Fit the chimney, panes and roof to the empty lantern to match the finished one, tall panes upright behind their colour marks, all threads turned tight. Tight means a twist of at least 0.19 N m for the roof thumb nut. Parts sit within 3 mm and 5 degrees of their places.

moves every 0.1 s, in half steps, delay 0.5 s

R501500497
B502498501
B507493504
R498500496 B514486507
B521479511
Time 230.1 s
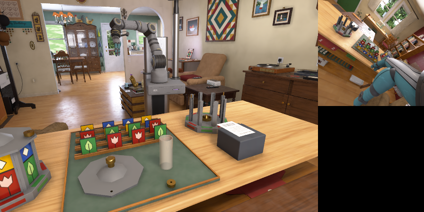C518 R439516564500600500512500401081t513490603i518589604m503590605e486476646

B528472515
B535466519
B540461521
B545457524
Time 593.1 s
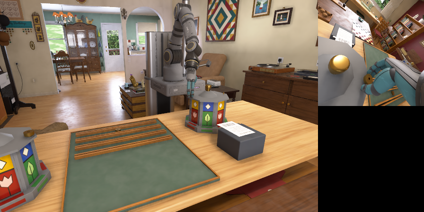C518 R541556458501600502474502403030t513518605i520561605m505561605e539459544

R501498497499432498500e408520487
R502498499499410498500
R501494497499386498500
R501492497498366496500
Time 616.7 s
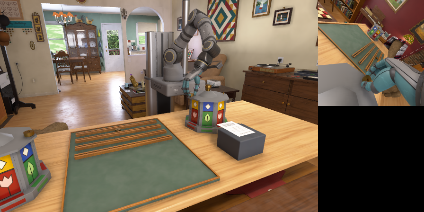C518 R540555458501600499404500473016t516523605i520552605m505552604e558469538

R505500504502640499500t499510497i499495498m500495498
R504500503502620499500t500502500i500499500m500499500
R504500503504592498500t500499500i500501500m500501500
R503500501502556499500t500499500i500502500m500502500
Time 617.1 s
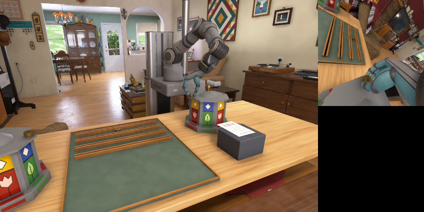C518 R540556458500600498414501551016t516523605i520552605m505552604e563483525

Rt500499500i500503500m500503500
Rt500499500i500503500m500503500
R498498501500494500500t499496499i500507500m500506500
R498498501500472500500t498496499m500506500
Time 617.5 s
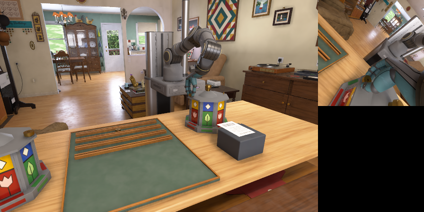C518 R540556458499600499468501595018t516521605i520552605m505552605e555493512

R498498501500442500500t498498499
R500500500500406500500t498500500m500503501
R500500500500378500500
R499498498500360500500
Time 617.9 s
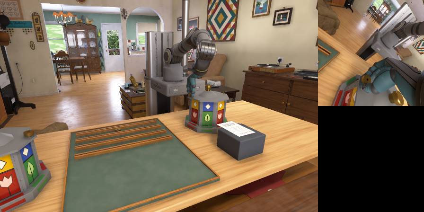C518 R541556459499600500486500599023t516519605i520555605m505555605e552495510

R497496499500352500500
R497496499501350502500
R497498499501348502500
R500500500501348502500
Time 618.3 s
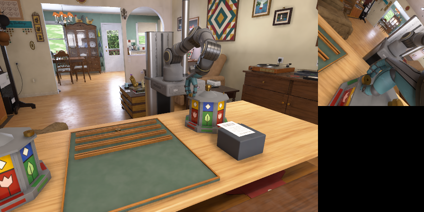C518 R541556459500600499456501590031t513517604i520561605m505561605e555494512

R500500500501348502500
R502500499500348500500
R502500499500348500500
R504502500500348500500
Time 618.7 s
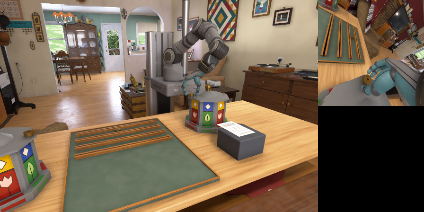C518 R540556458501600499406501535031t513517604i520561605m505561605e562483524

R505502502500358500500
R505500502499382498500
R503498501499406498500
R502498499499424498500
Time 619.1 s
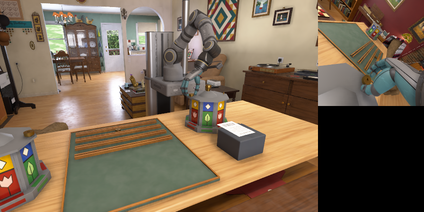C518 R540555458500600500410500457031t513517604i520561605m505561605e559470538

R501498497497432499500
R499498498497438499500
R498496496498442501500
R496496497498446501500e427500493
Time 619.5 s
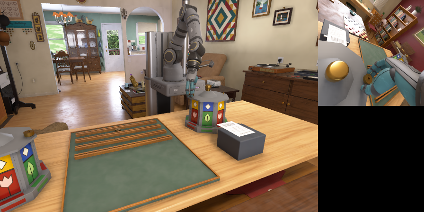C518 R541556458500600501461501408031t513517604i520561605m505561605e547461545

R498496496500448500500
R501498497500448500500
R501498497500448500500e431510488
R501498497499430498500e417518482
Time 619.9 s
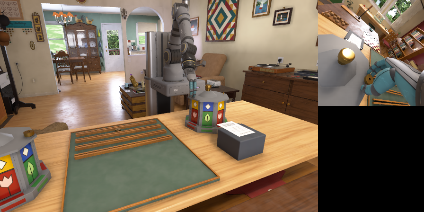C518 R541556459501600501496501400031t513517604i520561605m505561605e535459544

R502498499499406498500
R502496499499380498500
R501494497498362496500
R499494498498354496500
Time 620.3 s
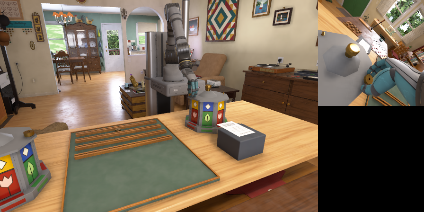C518 R541556458500600501523501403031t513517604i520561605m505561605e524459543

R497498499498350496500
R496500500499350498500
R496502502500350500500
R496502502501350502500
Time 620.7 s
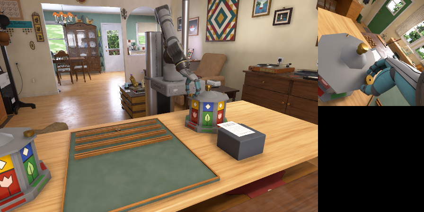C518 R541556459499600502566502425031t513517604i520561605m505561605e511463539

R497502504501350502500
R496502502501350502500
R496502502501350502500
R498500501501362502500
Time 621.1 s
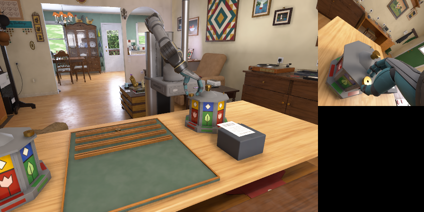C518 R541555458500600500600500494031t513517604i520561605m505561605e499475528

R501498502503382501500
R501500502503416501500
R501506502501450502500
R500510500
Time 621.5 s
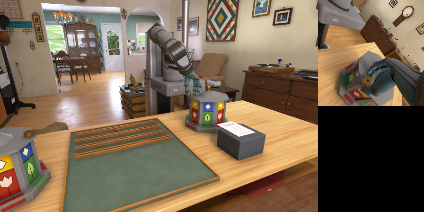C518 R541556458500600499574501567031t513517604i520561605m505561605e503489514

hold
hold
hold
Rt499501500
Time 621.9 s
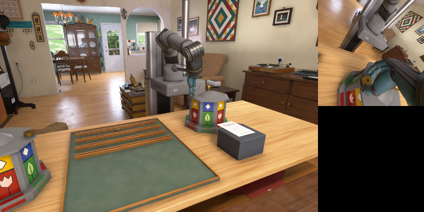C518 R541556459500600500523500597031t513517604i520561605m505561605e513496506

Rm501501500
Ri500500501
Rm501501501
hold
R500502500500500500500t500506500i500496500m500495500
R500498500t500511500i500494500m500490500
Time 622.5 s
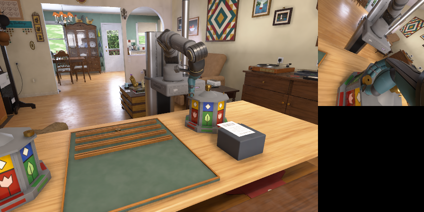C518 R541556459500600500516500599031t513517604i520561605m505561605e515497505

Rt500505500m500490500
R500496500t500499500i500494500m500495500
R501498502t501501499
Rt501511498i499497499m499497499
R500498500500512500500t502519495i499495498m499494497
R500498500500532500500t502523493i499493497m499492496
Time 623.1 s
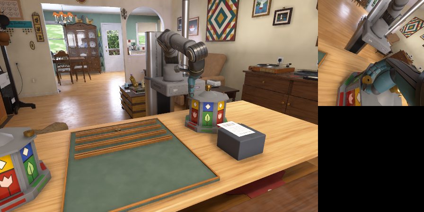C518 R541556459500600500516500599023t512520605i520557606m506555605e515497505

R501498502500562500500i499492497
R501498502500594500500m500492497
R501498502500620500500m500493497
R501496502500636500500
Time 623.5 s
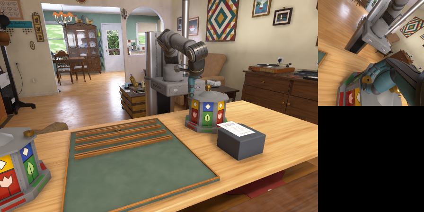C518 R541556459500600500516500599019t512521605i520552605m505552605e515497505

R501496502502642499500t505521494
R501496502501646497500e438424586
R501496502501646497500
R501496502501646497500
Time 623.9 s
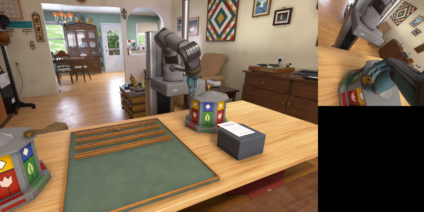C518 R541556458499600499546501589016t511523604i520552605m505551605e512495507

R501498502501646497500
R501498502502646499500
R501498502500646500500
R499498503500646500500
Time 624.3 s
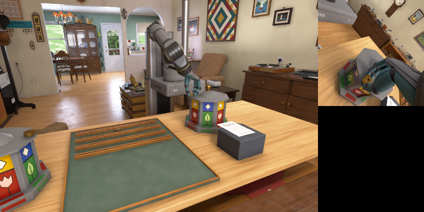C518 R541556458499600500594501535016t510523605i520552605m505551605e501486516

R499498503500632500500
R499498503499608498500t507521493m499491496
R499498503499586498500
R501498502497570499500
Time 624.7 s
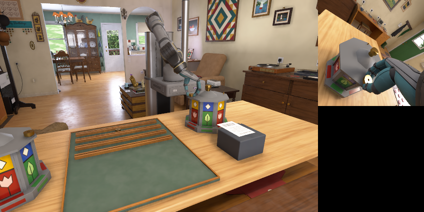C518 R541556458500600501592501461016t510523605i520552605m505551605e499473530

R502498504498564501500
R504498503500560500500t506518494i498490497
R504498503500556500500e577492514
R503498501499554498500
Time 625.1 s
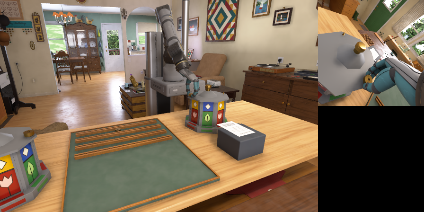C518 R541556458500600501549501413016t510524605i520553605m505552605e512462539

R503498501497552499500
R503498501497552499500
R503498501500556500500e568506510
R503498501500576500500
